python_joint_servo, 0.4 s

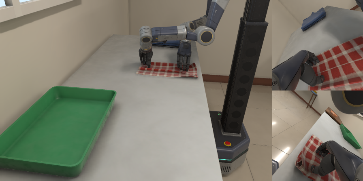R joints -54 12 -5 78 24 -55 -37, 255 205 19, 0 6 -100, 4 100 6, 46, tips 15 17 125, 21 78 126, 4 78 125, -13 79 121, -28 80 109. L joints 22 26 -14 62 42 -91 -91, 472 197 19, -5 2 -100, -14 99 2, 47, tips 15 -16 124, 21 -77 126, 4 -78 125, -13 -78 122, -28 -80 109. Torso joints 660. Base. Camera 341 1494 531, 14 -87 -47, -99 -16 0
right.servo_j([-0.937, 0.202, -0.079, 1.358, 0.421, -0.959, -0.651])
right.gripper.move(0.046)
right.move_thumb(0.015, 0.017, 0.125)
right.move_index(0.021, 0.078, 0.126)
right.move_middle(0.004, 0.078, 0.125)
right.move_ring(-0.013, 0.079, 0.121)
right.move_little(-0.028, 0.080, 0.109)
left.servo_j([0.391, 0.449, -0.245, 1.090, 0.725, -1.587, -1.596])
left.gripper.move(0.047)
left.move_thumb(0.015, -0.016, 0.124)
left.move_index(0.021, -0.077, 0.126)
left.move_middle(0.004, -0.078, 0.125)
left.move_ring(-0.013, -0.078, 0.122)
left.move_little(-0.028, -0.080, 0.109)
torso.move(0.660)
base.move(0.000, 0.000, 0.000)

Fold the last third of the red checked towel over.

right.servo_j([-0.946, 0.224, -0.085, 1.323, 0.420, -0.941, -0.643])
right.gripper.move(0.067)
right.move_thumb(0.014, 0.003, 0.124)
right.move_index(0.021, 0.085, 0.126)
right.move_middle(0.004, 0.086, 0.125)
right.move_ring(-0.012, 0.086, 0.121)
right.move_little(-0.028, 0.088, 0.109)
left.servo_j([0.405, 0.456, -0.241, 1.079, 0.724, -1.597, -1.613])
left.gripper.move(0.062)
left.move_thumb(0.015, -0.008, 0.124)
left.move_index(0.021, -0.085, 0.126)
left.move_middle(0.004, -0.086, 0.125)
left.move_ring(-0.013, -0.086, 0.122)
left.move_little(-0.028, -0.087, 0.110)
